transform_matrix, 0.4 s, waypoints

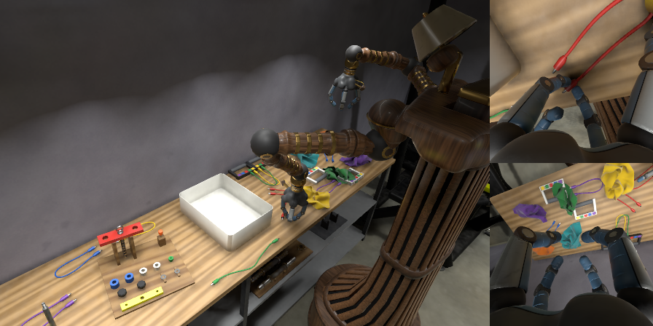R 562 -130 484, 5 -6 -100, 79 61 1, 60, tips 0 -40 179, 40 0 179, 0 39 179, -39 0 179. L 376 339 31, 0 0 -100, 61 -80 0, 163, tips 0 149 154, 14 0 181, 0 -34 132, -15 0 181. Base. Camera -479 1331 1170, 66 -52 -54, -59 -81 5
right matrix: -0.610 0.791 0.052 0.562 0.788 0.612 -0.058 -0.130 -0.078 0.006 -0.997 0.484; gripper: 0.060; thumb: 0.000 -0.040 0.179; index: 0.040 0.000 0.179; middle: 0.000 0.039 0.179; ring: -0.039 0.000 0.179
left matrix: 0.796 0.605 0.003 0.376 0.605 -0.796 0.005 0.339 0.005 -0.002 -1.000 0.031; gripper: 0.163; thumb: 0.000 0.149 0.154; index: 0.014 0.000 0.181; middle: 0.000 -0.034 0.132; ring: -0.015 0.000 0.181
base: 0.000 0.000 0.000

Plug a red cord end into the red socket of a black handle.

right matrix: -0.610 0.791 0.053 0.561 0.789 0.612 -0.057 -0.130 -0.077 0.007 -0.997 0.484; thumb: 0.000 -0.040 0.178; middle: 0.000 0.039 0.178; ring: -0.040 0.000 0.179
left matrix: 0.797 0.604 0.003 0.376 0.604 -0.797 0.005 0.338 0.005 -0.002 -1.000 0.037; gripper: 0.164; index: -0.002 -0.001 0.172; ring: 0.002 0.000 0.172
